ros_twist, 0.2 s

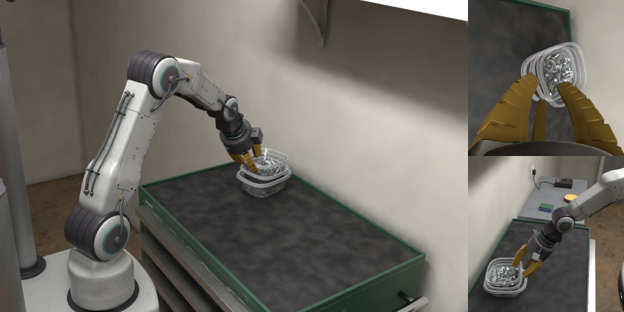R 574 181 114, 54 19 -82, 82 11 56, 38. Camera -234 -910 754, 51 75 -42, 83 -55 3

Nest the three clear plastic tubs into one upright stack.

twist: {linear: {x: -0.056, y: -0.011, z: 0.133}, angular: {x: -0.08, y: 0.18, z: 0.02}}
gripper: {position: 0.075}
